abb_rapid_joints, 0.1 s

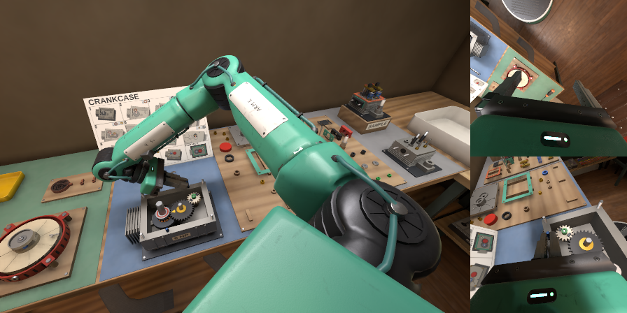R joints 97 26 -122 92 -77 115 -171, 510 -271 97, -48 -66 -58, -80 60 -3, 7. L joints 151 55 -124 108 126 -99 46, 465 317 428, 0 0 -100, 0 100 0, 110. Torso joints 630. Base. Head -49 42. Camera 110 -61 597, 49 -56 -67, -75 -66 0
T_ROB_R: MoveAbsJ [97.4,26.1,-122.3,91.6,-76.6,115.3,-170.6], vmax, fine, tool0;
T_ROB_R: g_MoveTo 6.6;
T_ROB_L: MoveAbsJ [151.3,54.8,-123.5,108.4,126.2,-98.9,46.2], vmax, fine, tool0;
T_ROB_L: g_MoveTo 110.0;
Set_torso [630.2];
Set_base [0.0,0.0,0.0];
Set_head [-48.7,42.4];

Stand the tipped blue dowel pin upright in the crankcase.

T_ROB_R: MoveAbsJ [96.4,26.9,-121.4,88.5,-73.2,115.7,-168.2], vmax, fine, tool0;
T_ROB_R: g_MoveTo 3.8;
Set_base [0.1,-0.1,0.0];
Set_head [-48.5,42.4];
